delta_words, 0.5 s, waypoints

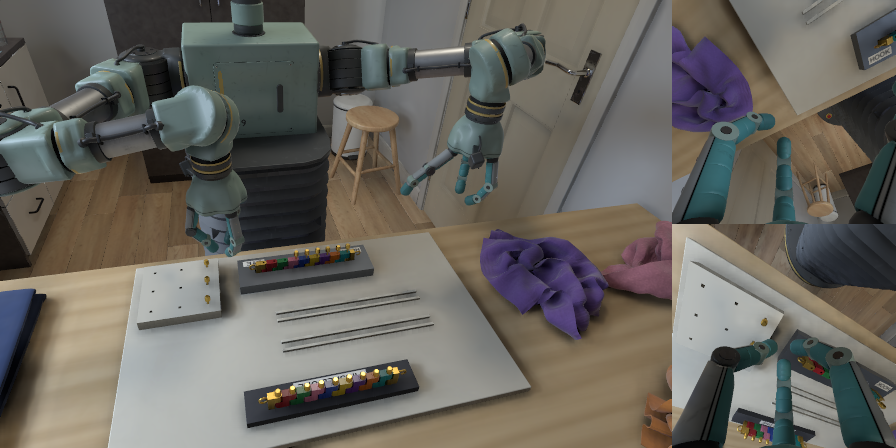R -170 497 563, 1 100 0, 97 -1 25, 19, tips 0 -17 146, 15 9 146, -15 9 147. L 256 422 650, 0 100 0, -97 0 -25, 86, tips 0 111 126, 18 -10 146, -18 -10 147. Base. Camera 584, 4 62 79, 100 -6 0

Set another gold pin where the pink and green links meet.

R left 39 down 17 near 2 tipaway 0 open 1t500500500i500500500m500500500 L right 0 open 1t500501499i501500500m499500501 B500500500
